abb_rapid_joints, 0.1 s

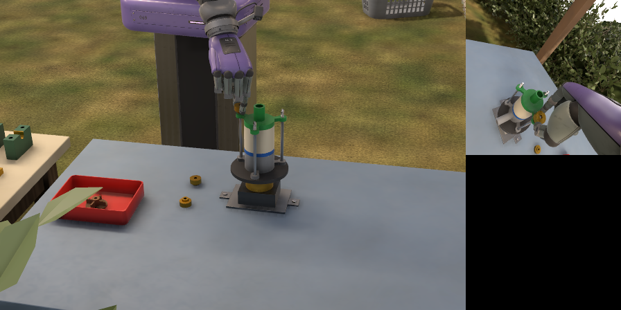R joints -34 90 20 2 -54 -3, 545 359 1002, 0 0 -100, 81 59 -1, 3, tips 14 32 121, 15 65 123, 6 34 82, -9 30 74, -17 31 66. Torso joints 702. Base. Camera 1735 777 1561, -83 -30 -47, -33 94 -2
MoveAbsJ [-34.1,90.2,20.5,1.7,-53.5,-2.9], vmax, fine, tool0;
g_MoveTo 3.3;
Set_thumb [14.3,31.5,121.5];
Set_index [15.4,65.3,122.6];
Set_middle [6.3,34.3,82.0];
Set_ring [-8.5,29.9,74.4];
Set_little [-17.0,31.3,65.6];
Set_torso [702.0];
Set_base [0.0,0.0,0.0];

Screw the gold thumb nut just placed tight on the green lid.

MoveAbsJ [-40.2,90.2,27.4,-21.4,-59.7,37.6], vmax, fine, tool0;
g_MoveTo 0.0;
Set_thumb [17.6,51.1,113.7];
Set_index [18.7,45.5,116.6];
Set_middle [6.3,33.3,78.0];
Set_ring [-8.6,29.1,71.2];
Set_little [-16.0,30.3,61.5];
Set_base [0.1,-0.1,0.0];
